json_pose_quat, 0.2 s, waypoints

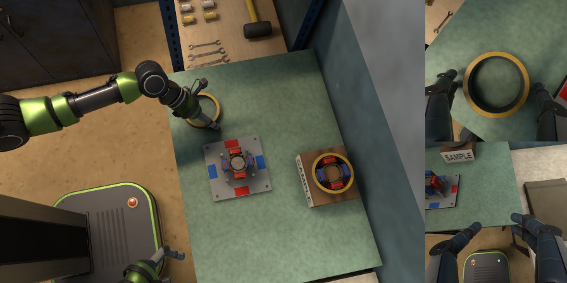R 388 -164 131, 64 0 -77, 0 -100 0, 50, tips 0 -34 146, 12 33 147, -12 33 147. L 511 271 22, 33 20 -92, 50 -86 0, 126, tips 0 75 145, 12 -74 147, -12 -74 147. Base. Camera 468 -118 982, 6 28 -96, 98 -20 0
{"right": {"position": [0.388, -0.164, 0.131], "rotation": [0.001, 0.940, 0.001, 0.341], "gripper": 0.050, "thumb": [0.000, -0.034, 0.146], "index": [0.012, 0.033, 0.147], "middle": [-0.012, 0.033, 0.147]}, "left": {"position": [0.511, 0.271, 0.022], "rotation": [0.052, -0.946, -0.256, -0.191], "gripper": 0.126, "thumb": [0.000, 0.075, 0.145], "index": [0.012, -0.074, 0.147], "middle": [-0.012, -0.074, 0.147]}, "base": [0.000, 0.000, 0.000]}

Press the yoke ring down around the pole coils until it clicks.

{"right": {"gripper": 0.051, "thumb": [0.000, -0.034, 0.145], "index": [0.012, 0.034, 0.147]}, "left": {"position": [0.511, 0.272, 0.022], "rotation": [0.052, -0.946, -0.256, -0.192], "thumb": [0.000, 0.070, 0.145], "index": [0.012, -0.070, 0.147], "middle": [-0.012, -0.070, 0.147]}}
